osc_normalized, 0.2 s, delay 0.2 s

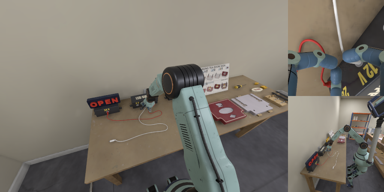R 592 -24 47, 33 -1 -94, 94 -3 33, 15, tips 0 -6 127, 17 10 133, -17 10 133. Base. Camera 53 184 709, 70 -23 -67, -31 -95 0

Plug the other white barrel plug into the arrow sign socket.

[-0.112, 0.169, 0.024, 0.000, -0.008, 0.217, 0.67, 0.000, 0.000, 0.000, 0.000, 0.000, 0.000, 0.000, 0.000, 0.000, 0.000, 0.000, 0.000]
